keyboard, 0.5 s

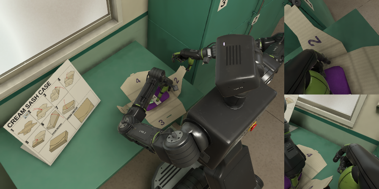R 191 1092 916, -47 87 -15, -77 -32 55, 38, tips 15 10 113, 15 82 114, 6 44 75, -10 40 66, -22 39 59. L 117 1202 808, -14 97 -17, -62 -22 -75, 68, tips 15 12 123, 15 -98 125, 6 -44 74, -10 -40 66, -21 -39 60. Base. Camera 2028, 0 83 56, 100 0 0

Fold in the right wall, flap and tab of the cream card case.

R> d7 f12 w5 k1 l1 x1 L> d6 r21 w4 x3 index 1 -2 0
